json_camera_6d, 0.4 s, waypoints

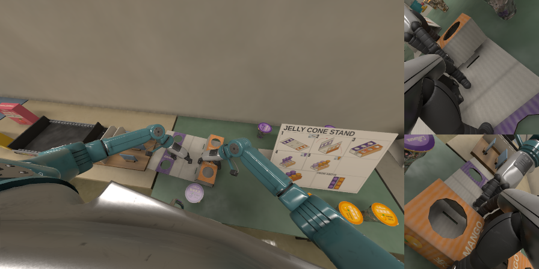R 35 152 668, 0 60 80, -96 -22 16, 59, tips 15 -3 125, 16 97 125, 6 43 74. L -106 139 713, 1 59 81, -96 -23 18, 42, tips 15 -8 118, 15 -87 119, 6 -43 74. Base. Head 19 53. Camera 666, 0 -60 -80
{"right": {"position": [0.035, 0.152, 0.668], "rotation": [-0.274, 0.772, -0.574, -0.962, -0.221, 0.161], "gripper": 0.059, "thumb": [0.015, -0.003, 0.125], "index": [0.016, 0.097, 0.125], "middle": [0.006, 0.043, 0.074]}, "left": {"position": [-0.106, 0.139, 0.713], "rotation": [-0.288, 0.777, -0.560, -0.958, -0.226, 0.178], "gripper": 0.042, "thumb": [0.015, -0.008, 0.118], "index": [0.015, -0.087, 0.119], "middle": [0.006, -0.043, 0.074]}, "base": [0.000, 0.000, 0.000], "head": [0.338, 0.932]}

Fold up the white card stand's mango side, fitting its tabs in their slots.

{"right": {"position": [0.037, 0.159, 0.678], "rotation": [-0.274, 0.770, -0.577, -0.962, -0.220, 0.163], "gripper": 0.044, "thumb": [0.016, 0.001, 0.126], "index": [0.016, 0.095, 0.126], "middle": [0.006, 0.044, 0.074]}, "left": {"position": [-0.107, 0.145, 0.719], "rotation": [-0.291, 0.773, -0.564, -0.957, -0.237, 0.170], "gripper": 0.048, "thumb": [0.015, -0.007, 0.118], "index": [0.015, -0.093, 0.120], "middle": [0.006, -0.043, 0.074]}, "base": [0.000, 0.000, 0.000], "head": [0.338, 0.932]}
